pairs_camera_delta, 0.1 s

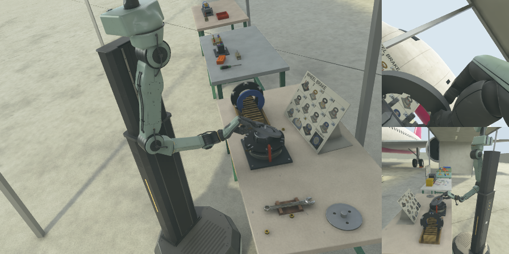R 333 6 1599, 98 21 -2, 19 -92 -34, 0, tips 22 44 148, 22 68 150, 8 54 76, -14 51 68. Base. Camera 1156, -19 -81 -56

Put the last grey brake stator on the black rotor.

position x=-4 y=+12 z=+3 rotation rx=+2.1 ry=+1.7 rz=-2.3 thumb thumb_x=+8 thumb_y=+32 thumb_z=-14 index index_x=+5 index_y=-30 index_z=-15 middle middle_x=+0 middle_y=-1 middle_z=+1 ring ring_x=+0 ring_y=-1 ring_z=+0 | base forward=+0 left=+0 turn_left=+0.0
